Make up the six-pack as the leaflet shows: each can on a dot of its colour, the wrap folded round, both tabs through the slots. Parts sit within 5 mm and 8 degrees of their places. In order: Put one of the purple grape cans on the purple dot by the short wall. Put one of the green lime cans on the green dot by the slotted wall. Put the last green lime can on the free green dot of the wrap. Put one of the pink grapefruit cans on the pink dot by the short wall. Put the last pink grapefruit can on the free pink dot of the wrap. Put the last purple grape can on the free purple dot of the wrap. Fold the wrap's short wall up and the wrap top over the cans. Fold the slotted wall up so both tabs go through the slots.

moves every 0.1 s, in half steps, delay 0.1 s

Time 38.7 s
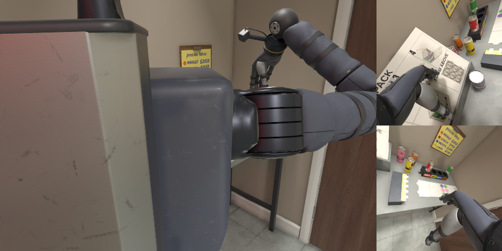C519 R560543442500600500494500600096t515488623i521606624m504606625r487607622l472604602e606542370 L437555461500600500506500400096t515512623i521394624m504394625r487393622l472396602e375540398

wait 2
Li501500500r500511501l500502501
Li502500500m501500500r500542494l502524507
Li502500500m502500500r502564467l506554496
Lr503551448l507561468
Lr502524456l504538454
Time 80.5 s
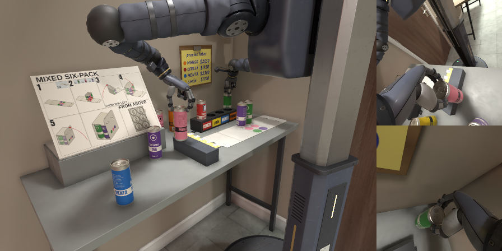C519 R564585624500600500500500600045t515515624i525576625m506575625r490543556l478542551e615530537 L497565474499600500400499503046t515485625i524424626m506424625r490457556l478458551e451496407

L596494578500482498500
L598500576500480498500
L600504575502478500500
L599508573502478500500
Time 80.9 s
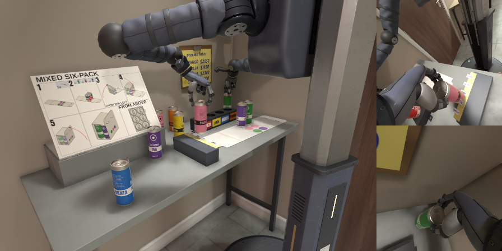C519 R564585624500600500500500600045t515515624i525576625m506575625r490543556l478542551e615530537 L518565491500600500401500488046t515485625i524424626m506424625r490457556l478458551e451504427

L601512573500478500500
L601516571500476500500
L601520571502474500500
L599524571502472500500e549540595
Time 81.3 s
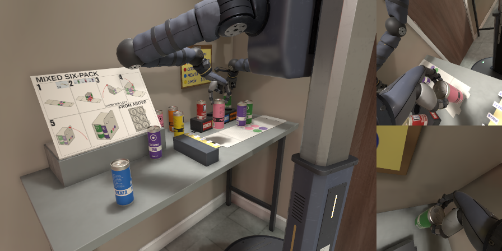C519 R564585624500600500500500600045t515515624i525576625m506575625r490543556l478542551e615530537 L539568506500600500404500472046t515485625i524424626m506424625r490457556l478458551e458514449

L597526572500472500500e559540595
L595526574502472500500e568542587
L596526576502470500500
L593524581502470500500
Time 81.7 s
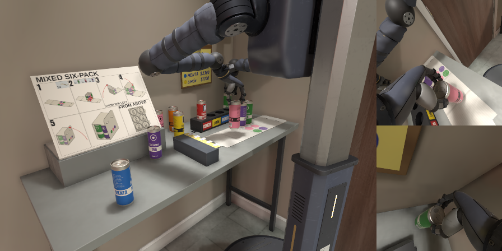C519 R564585624500600500500500600045t515515624i525576625m506575625r490543556l478542551e615530537 L560574522500600500412500453046t515485625i524424626m506424625r490457556l478458551e472523468

L587524582500470500500
L579520582500470502500
L570518578500472502500
L554516565502478501500
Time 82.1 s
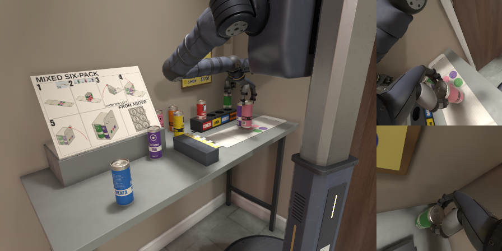C519 R564585625500600500500500600045t515515624i525576625m506575625r490543556l478542551e615530537 L578578539500600499424499435046t515485625i524424626m506424625r490457556l478458551e491530482

L536512549502482500500
L518510531
L508508517
hold
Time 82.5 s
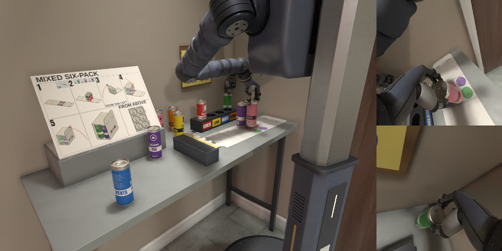C519 R564585624500600500500500600045t515515624i525576625m506575625r490543556l478542551e615530537 L584580546500600500429500430046t515485625i524424626m506424625r490457556l478458551e500531485

hold
hold
hold
L493508506500498500500
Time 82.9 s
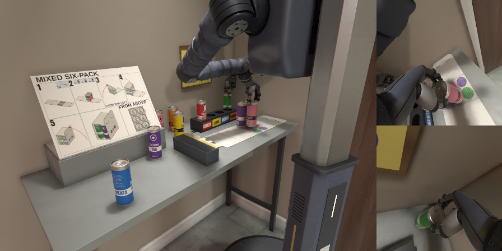C519 R564585624500600500500500600045t515515624i525576625m506575625r490543556l478542551e615530537 L584580546500600500429500430046t515485625i524424626m506424625r490457556l478458551e500531485

L488516511
L488520511
L494518508
L495512505
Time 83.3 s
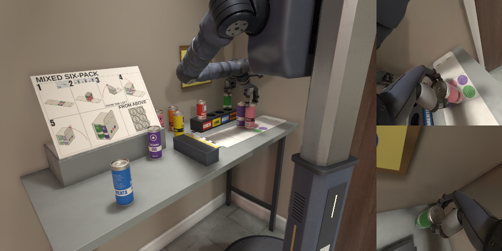C519 R564585624500600500500500600045t515515624i525576625m506575625r490543556l478542551e615530537 L582584548500600500430500429046t515485625i524424626m506424625r490457556l478458551e500532484

L497506505
L499502502
hold
Lt503474494i498513497
Rt504525495
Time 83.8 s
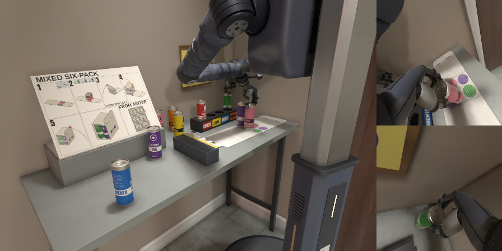C519 R564585624500600500500500600045t515515624i525576625m506575625r490543556l478542551e615530537 L582585549500600500430500429046t515485624i524424626m506424625r490457556l478458551e500533484

hold
Lt502473494i498514497m501512497
Re492506494 Li498515497m501513497
hold
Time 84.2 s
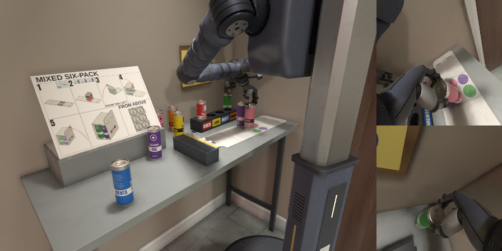C519 R564585625500600500500500600045t516515624i525576625m506574625r490543556l478542551e615530537 L582585549500600500430500429046t516485624i523424625m506424626r490457556l478458551e500533484

Re490508492
hold
hold
Rt502526495
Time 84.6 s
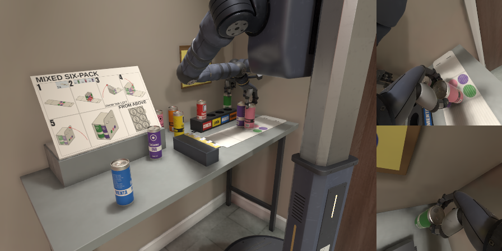C519 R564585624500600500500500600045t516515624i525576625m506575625r490543556l478542551e614531536 L582585549500600500430500429046t516485624i523424625m507424625r490457556l478458551e500533484

Lt501474494i498514497m500512496
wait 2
Re490506492
Re483510488 Lt502473494m500512497
Re480510486
hold
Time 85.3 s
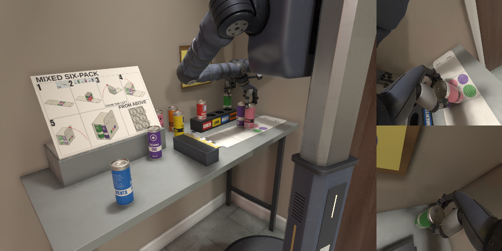C519 R564585625500600500500500600045t516515624i525576625m506574625r490543556l478542551e611533534 L582585549500600500430500429046t516485624i523424625m506424625r490457556l478458551e500533484

hold
hold
R500492500 L500502500t501483497i499509498m500508498
R504484499500498500500 Lt500497500i500501500m500501500
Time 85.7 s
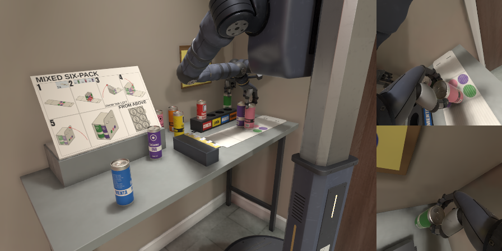C519 R564585624500600500500500600045t516515624i525576625m506574625r490543556l478542551e611533533 L582585549500600500430500429046t516485624i523424625m506424625r490457556l478458551e500533484

R513476495500490500500 Lt500501500i500499500m500499500
R526474488500482500500 L500498500t500502500i500497500m500497500
R540478476500472500500 L500484500t500503500i500496500m500496500e496486507
R551480463500464500500 L500466498t500505500i500494500m500494500r500501501l500501501
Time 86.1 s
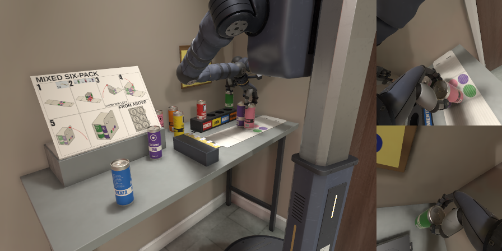C519 R569581622500600500487500599045t516515624i525576625m506575625r490543556l478542551e619539532 L582584549500600500430500429052t516488624i524421625m506421625r490457556l478458551e500532485

R560480449500458500500t501526495 L489448496500496500500t499508500i500491500m500490500r500501502l500500503
R563480436500456500500 L473440492500488500500t499506500m500492500r500502506l500501504
R563484426500456500500 L444436489500470500500r500501504l501503504
R561486418498456500500 L418442482500454500500r500502506l501502505
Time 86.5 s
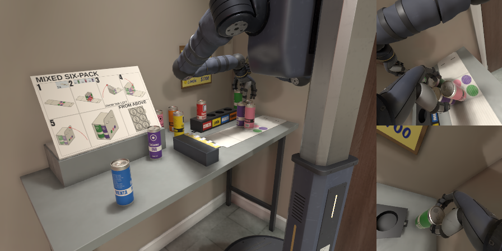C519 R582578609500600501457500590045t515515624i525576625m506575625r490543556l478542551e639547524 L576572548500600500438500422068t515495625i524412625m506412625r490459560l478460555e493528484

R558488414498458500500 L401454480500446500500r500501505
R555490411498460500500e588516453 L392466478498444500500
R551492410498460500500 L386478478498442500500l500500502
R548494409498460500500 L382488478498442500500t500499500r500500501e444496447
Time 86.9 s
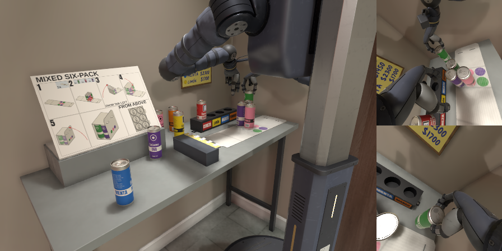C519 R594576590500600501432500573045t514515624i525576625m506575625r490543556l478542551e659551514 L553564544501600500474500403069t515495624i524412625m506411625r490460565l479461559e481528474

R544494406498462500500 L380498479499444502500e448494444
R539496405498462500500 L378506479499444502500e453498441
R532496402498460500500 L378512477500444500500e459502438
R528498401498458500500 L380516479500444500500e463502441
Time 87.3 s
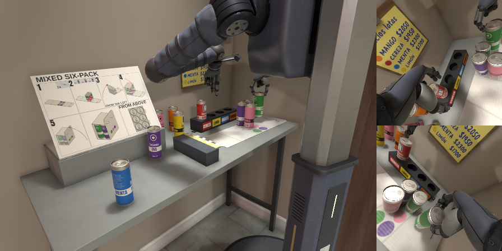C519 R602575570500600501414500550045t514515624i525576625m506575625r490543556l478542551e675549503 L527565539501600500516500401068t515495624i524412625m506411625r490460566l478461560e470527461

R516500402498456500500 L380522481499444502500e471500447
R505504406498456500500 L380524481499446502500e476498450
R490508412498454500500 L383524482500446500500e479498456
R475510420498454499500 L387526483500444500500e485500462
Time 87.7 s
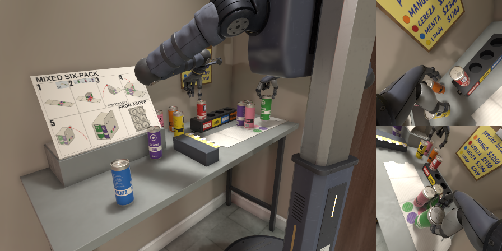C519 R604576550500600501402500519045t514515624i525576625m506575625r490543556l478542551e685545496 L502569535501600500554500416068t515495624i524412625m506411625r490460566l478461560e465527450

R462512433498456499500 L392524484498444500500e490502474
R457514448498460500500 L396522485499446502500e493502481
R461516464498470500500 L407520487500446502500e498502490
R470512478498478500500 L415514489500446500500
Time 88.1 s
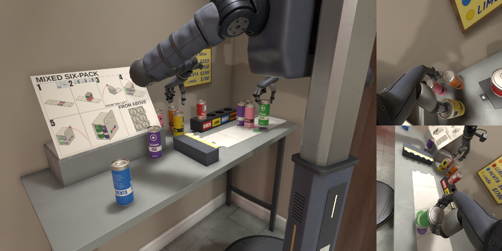C519 R595579538501600500400501491045t514515624i525576625m506575625r490543556l478542551e681547498 L479574532501600500583499445068t515495624i524412625m506411625r490460566l478461560e463527445

R481508488 L424512489500446500500
R490506494 L432508491500446502500
Rt503526495i497486497 L443506493499446502500
L454504496498450500500
